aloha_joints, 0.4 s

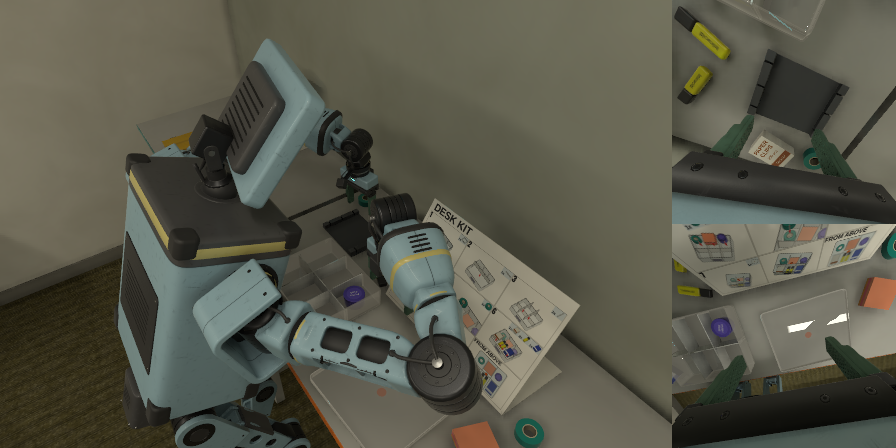R joints 131 65 -85 135 -68 99 -107, 327 -262 235, -1 0 -100, 0 -100 0, 110. L joints 124 31 -107 95 -82 78 71, 525 147 115, 3 -1 -100, -16 99 -1, 80. Torso joints 442. Base. Camera -100 -811 1012, 37 67 -65, 85 -53 -6
[2.165, 0.544, -1.861, 1.654, -1.433, 1.354, 1.239, 0.73, 2.293, 1.135, -1.491, 2.364, -1.194, 1.733, -1.875, 1.00, 0.442, 0.000, 0.000, 0.000]

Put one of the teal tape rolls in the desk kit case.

[2.157, 0.570, -1.895, 1.479, -1.390, 1.362, 1.327, 0.73, 2.284, 1.135, -1.498, 2.365, -1.202, 1.728, -1.877, 1.00, 0.444, 0.000, 0.000, 0.000]
